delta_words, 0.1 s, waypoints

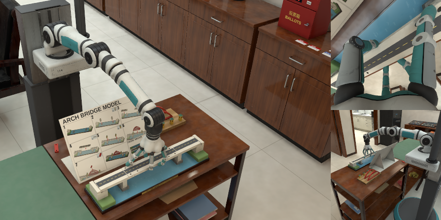R -2 1218 1301, -2 100 3, 59 4 -80, 64, tips 0 -40 147, 102 -33 139, 23 32 146, -23 32 146, -102 -34 138. Base. Camera 1310, 3 58 81, 100 -5 0

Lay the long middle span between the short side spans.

R down 1 tipaway 0 close 14t500499500i501500500m500499500r500499500l499500500 B500500500
